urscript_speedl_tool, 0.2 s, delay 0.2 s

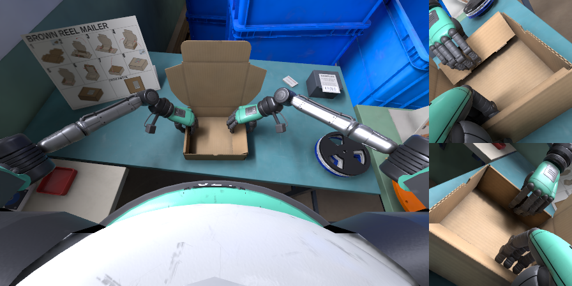R 107 584 346, -8 100 0, -100 -8 4, 52, tips 15 11 124, 21 77 125, 4 79 125, -12 77 122, -28 76 109. L -110 597 345, 1 100 0, -100 1 0, 3, tips 16 -37 123, 22 -55 125, 2 -55 125, -12 -57 120, -27 -57 109. Base. Head 0 63. Camera 627, 0 90 44, 100 0 0

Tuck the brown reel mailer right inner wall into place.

speedl(in_tool([0.000, -0.008, 0.009, 0.05, -0.01, 0.04]), a=5) # right
rq_move(150) # right
set_thumb([0.000, 0.000, 0.000]) # right
set_index([0.000, -0.008, -0.002]) # right
set_middle([0.000, -0.011, -0.001]) # right
set_ring([0.000, 0.004, -0.005]) # right
set_little([0.000, -0.007, 0.000]) # right
speedl(in_tool([0.000, 0.000, 0.000, 0.00, 0.00, 0.00]), a=5) # left
rq_move(255) # left
set_thumb([0.000, 0.000, 0.000]) # left
set_index([0.000, 0.000, 0.000]) # left
set_middle([0.000, 0.000, 0.000]) # left
set_ring([0.000, 0.000, 0.000]) # left
set_little([0.000, 0.000, 0.000]) # left
set_base([0.000, 0.000, 0.00])
set_head([0.00, 0.00])
